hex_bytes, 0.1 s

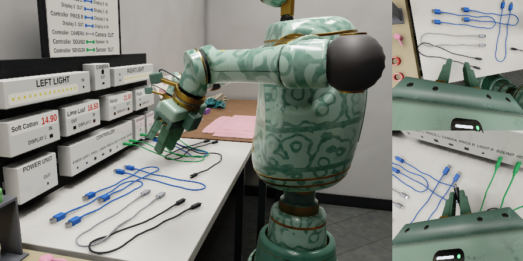R -156 307 1296, -50 86 -12, -25 -1 97, 11. L -69 223 841, -39 87 30, 59 -1 81, 28. Base. Camera 425, 0 22 98, 100 0 0

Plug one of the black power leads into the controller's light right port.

84184584978F7F58C4FF5800800800800800800BE7800800800
